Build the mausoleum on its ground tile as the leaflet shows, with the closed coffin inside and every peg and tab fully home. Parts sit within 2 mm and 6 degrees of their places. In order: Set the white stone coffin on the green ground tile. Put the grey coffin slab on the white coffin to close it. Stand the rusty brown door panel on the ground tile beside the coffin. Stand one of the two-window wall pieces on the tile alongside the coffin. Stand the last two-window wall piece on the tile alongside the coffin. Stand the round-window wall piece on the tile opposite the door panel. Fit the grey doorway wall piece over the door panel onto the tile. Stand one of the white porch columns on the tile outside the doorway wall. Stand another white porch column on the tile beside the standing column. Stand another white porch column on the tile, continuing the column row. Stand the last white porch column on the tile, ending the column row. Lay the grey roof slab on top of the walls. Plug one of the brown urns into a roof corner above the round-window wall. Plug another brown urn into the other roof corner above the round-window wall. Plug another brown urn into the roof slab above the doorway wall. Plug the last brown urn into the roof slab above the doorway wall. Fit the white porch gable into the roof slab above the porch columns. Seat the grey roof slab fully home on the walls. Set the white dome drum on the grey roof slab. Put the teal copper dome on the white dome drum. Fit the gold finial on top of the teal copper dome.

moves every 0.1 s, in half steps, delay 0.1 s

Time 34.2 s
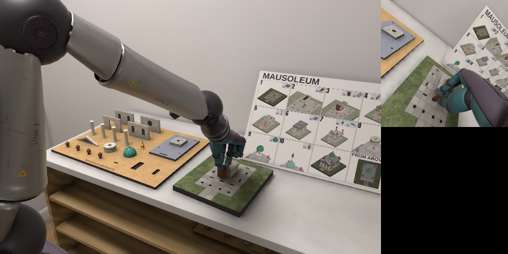C524 R524605426502600503556496583000t515538624i524552626m507554625r490543556l478542551e450510353

R498502501500512500500
R498504501500510500500
R498504501
R500506500
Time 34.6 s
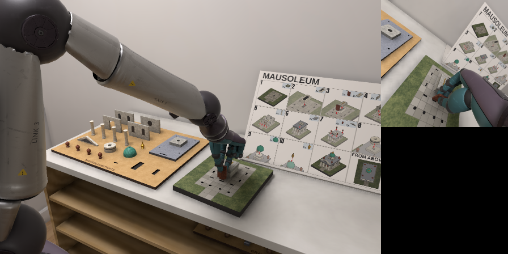C524 R524606427502600502560497580000t515538624i524552626m507554625r490543556l478542551e449510354

R499506498
R499506498
R499506498
R499506498
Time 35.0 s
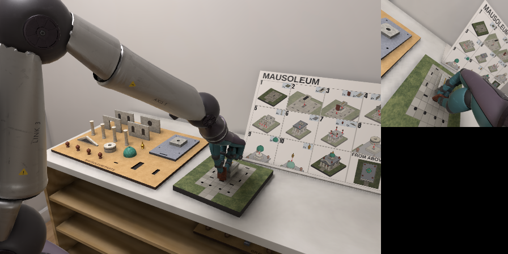C524 R524607427502600502561497579000t515538624i524552626m507554625r490543556l478542551e450510354

R499508498
hold
R499504498
hold
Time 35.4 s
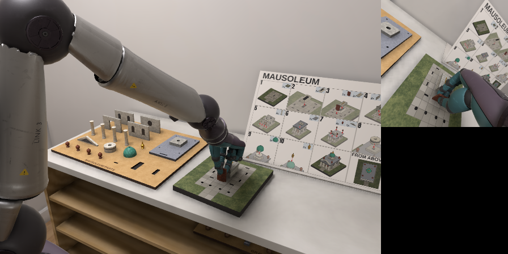C524 R524608427502600502561497579000t515538624i524552626m507554625r490543556l478542551e450510355

hold
Rt501508498i499496499m499497499
Rt501500500i500499500m500499500
Rt500498500i500503500m500502500
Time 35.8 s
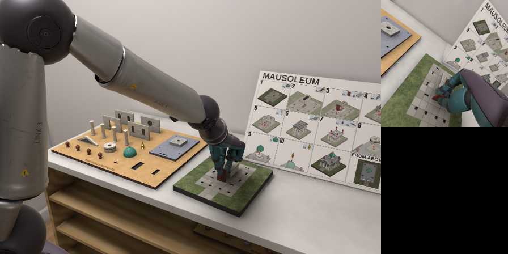C524 R524608427502600502561497579001t515537625i524553626m506555626r490543556l478542551e451510355

Rt500496500i501507501m500504500
Rt500491499i500513499m500511499r500499502l500499501
Rt500491499i500515498m500508500r500497503l500500503
Rt500496500i499508498r500499505l500499503
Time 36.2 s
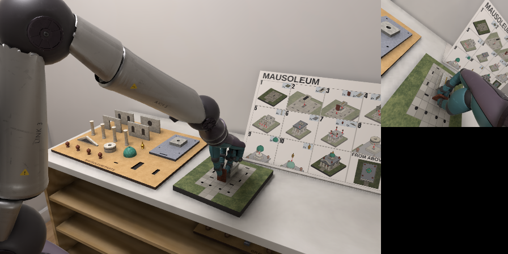C524 R524609427502600502561497579015t515531624i524560627m507562625r490542557l478541552e451510355

Rr500499504l501498506
Rt500502500i500499500
Rr500500502l500500503
R499486498i500499500r500500502l500500502
